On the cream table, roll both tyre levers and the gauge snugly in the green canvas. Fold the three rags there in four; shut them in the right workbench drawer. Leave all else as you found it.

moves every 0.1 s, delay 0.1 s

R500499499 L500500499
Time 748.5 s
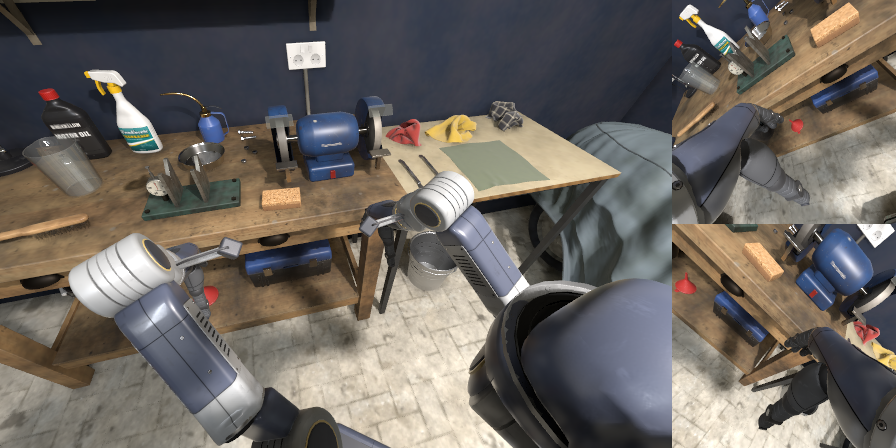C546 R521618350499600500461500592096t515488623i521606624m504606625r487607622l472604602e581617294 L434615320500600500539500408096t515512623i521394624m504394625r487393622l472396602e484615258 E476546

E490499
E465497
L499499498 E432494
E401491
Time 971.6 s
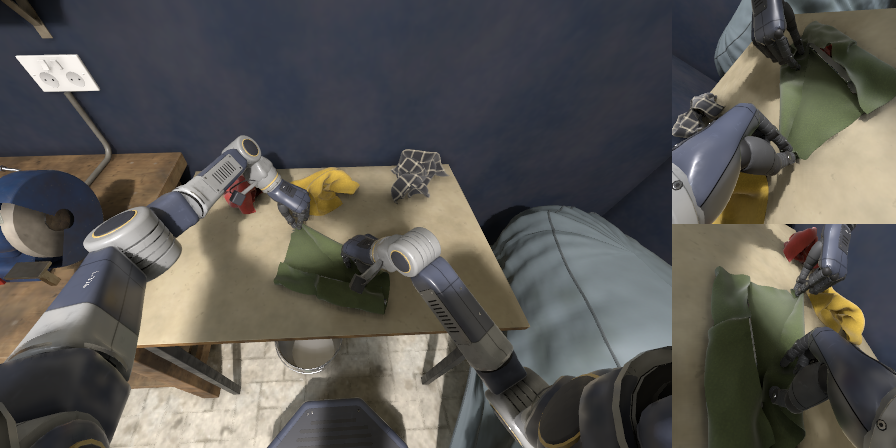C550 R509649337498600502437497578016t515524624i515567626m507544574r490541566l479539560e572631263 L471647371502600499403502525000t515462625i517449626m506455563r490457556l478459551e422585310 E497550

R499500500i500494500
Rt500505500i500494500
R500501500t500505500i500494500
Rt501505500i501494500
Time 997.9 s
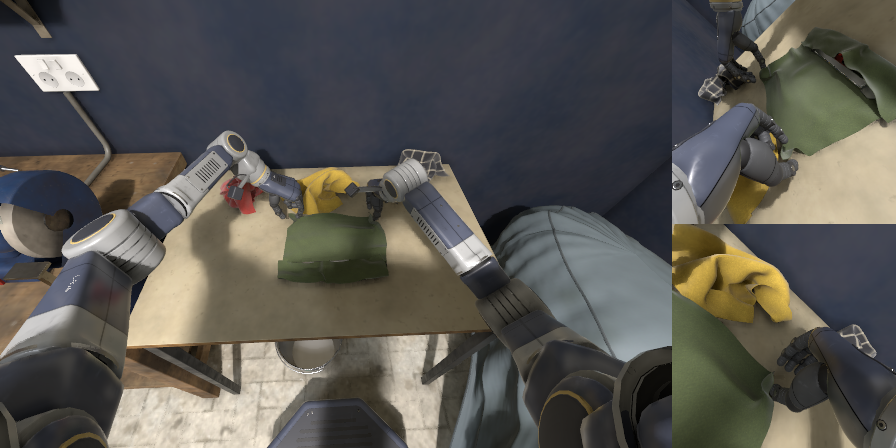C550 R525641382500600500487500599026t514526624i521568625m504567626r487568622l472570609e573614295 L465642378501600500400501498014t515474625i515432625m506457574r490460566l479461560e416584308 E497550

hold
R500498499
hold
L500499499
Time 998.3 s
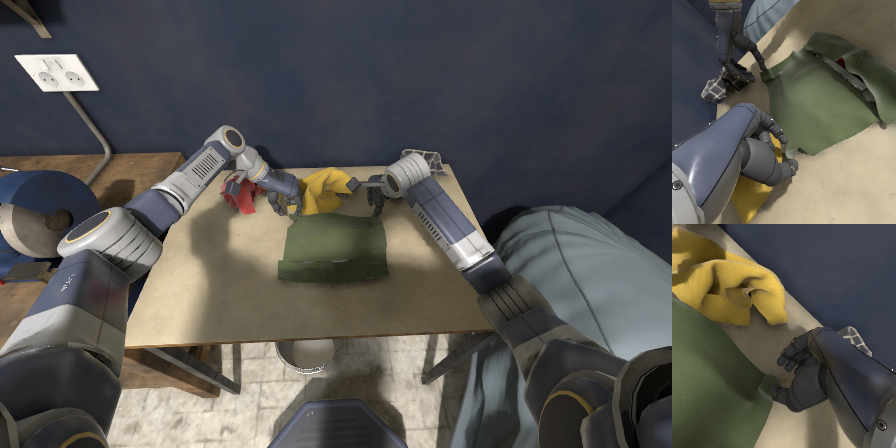C550 R525640382500600500487500599026t514526624i521568625m504567626r487568622l472570609e573613295 L465641378501600500400501498014t515474625i515432625m506457574r490460566l479461560e416583308 E497550

hold
hold
hold
Lt500506501i500493502m500500507r500501502
Lt500519502i500479502m499494526r500503515l501502508
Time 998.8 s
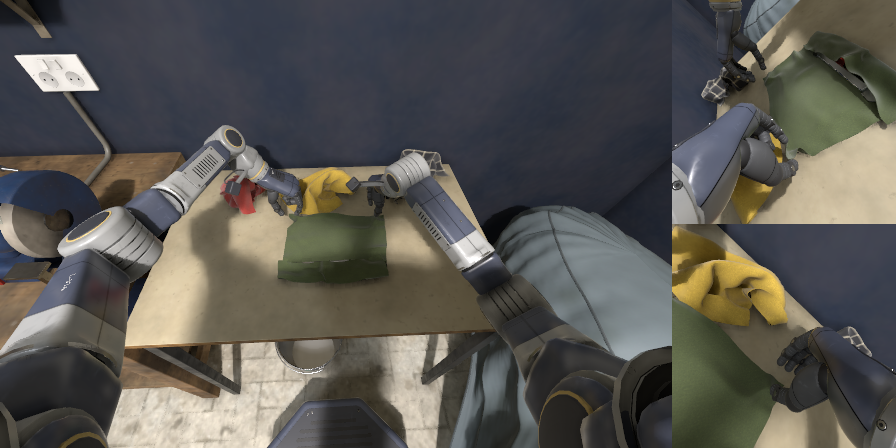C550 R525640382500600500487500599026t514526624i521568625m504567626r487568622l472570609e573613295 L465640378501600500400501498019t515476625i515428627m506457578r490460568l479461560e416583308 E497550

Lt500531500i502473500m497469545r498484544l500496531
Lt500532497i503472497m499445542r496447552l496469547
Li503481496m502448524r497432536l492438535
Lm499471506l491439511
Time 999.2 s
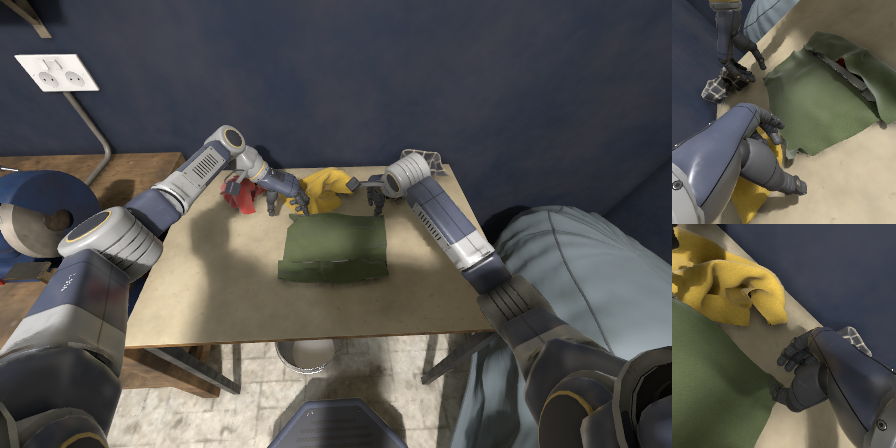C550 R525640382500600500487500599026t514526624i521568625m504567626r487568622l472570609e573613295 L465640378501600500400501498095t515510623i519396624m505404626r487406623l473418610e416583308 E497550

Li503497499m499484500r501481499l497464494
Lr501494499
Ll501496498
hold
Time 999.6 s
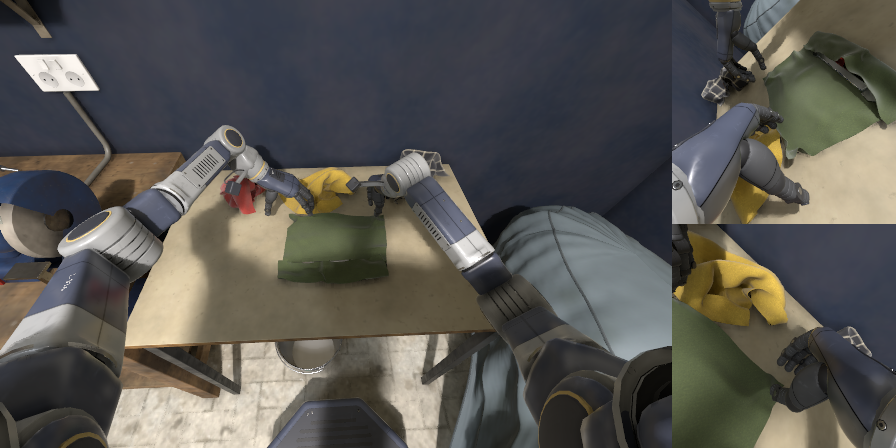C550 R525640382500600500487500599026t514526624i521568625m504567626r487568622l472570609e573613295 L465640378501600500400501498096t515512623i521394624m504394626r488394622l472397603e416583308 E497550

R502499496501497500500t501492501i500508501m500509500r500509500l500508500 L500499496t500487502i500512502m500507500r500508500l500506503
R505498490502490501500t501484501i500516501m500516500r500515500l500517500 L499498491t500483502i500517502m500512500r500512500l500510505
R508497484502484503500t500485500i500515500m500516500r500515500l500515500 L498496487t500484501i500515501m500511500r500511500l500510505e486500493
R509497482502483503500 L499496485t500489500i500510500m500511500r500511500l500512503
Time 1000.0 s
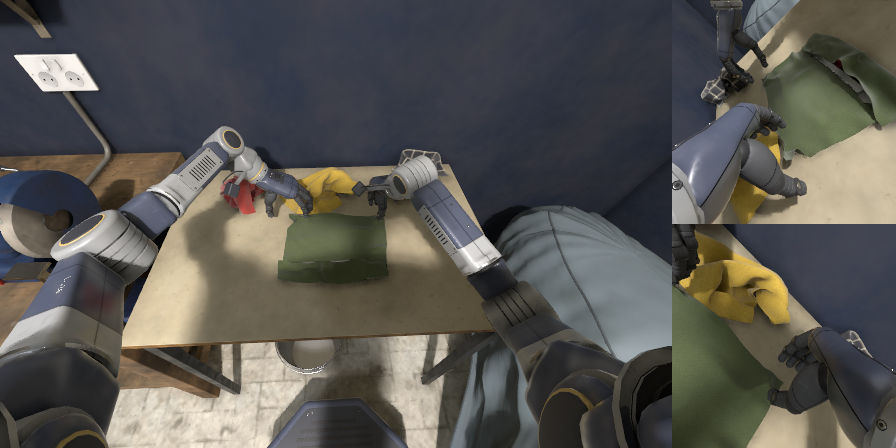C550 R528639377497600502471497596056t515512625i521583626m504583626r487582622l472586609e576615291 L464639375501600500400501498072t515495625i521411626m504405626r488406622l472407608e412584306 E497550

R509497483502483503500 L499496485t500490500i500510500m500511500r500512500l500511502
R508497484502483503500e513503486 L499497486500499500500t500487500i500511500m500512500r500511500l500512500
R508497484502483503500 L498496487t500489500i500510500m500512500r500512500l500510500
R508497483502482503500 L498496486i500505500m500512500r500511500l500504500
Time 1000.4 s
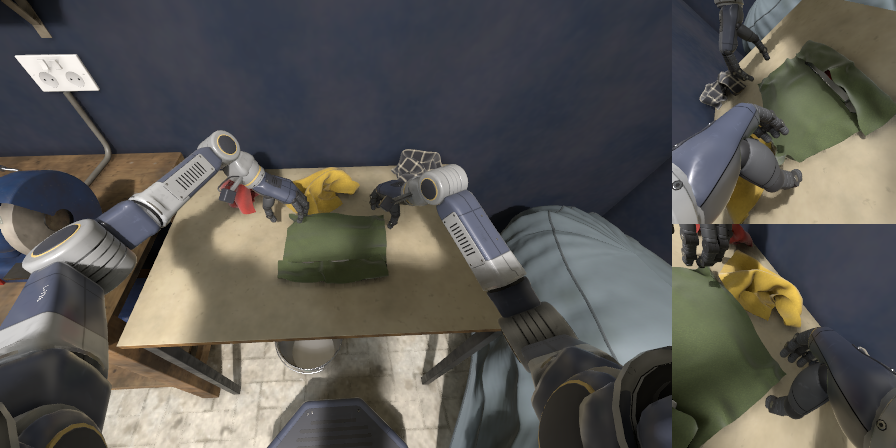C550 R530639372493600504450493586059t515510624i521584625m504585626r487584622l472587609e581618284 L464638370501600500400501497048t515483625i521422626m504418626r488418622l472421609e406585302 E497550

R509497483502482503500 L499496486t500498500i500505500m500506500r500505500l500503500
R509497483502483502500 L499496486t500502500i500502500r500504500
R508497484502483503500 L499496486t500496499i500505499m500501499
R508497484502483503500 L499496486t500498500i500501500m500502500
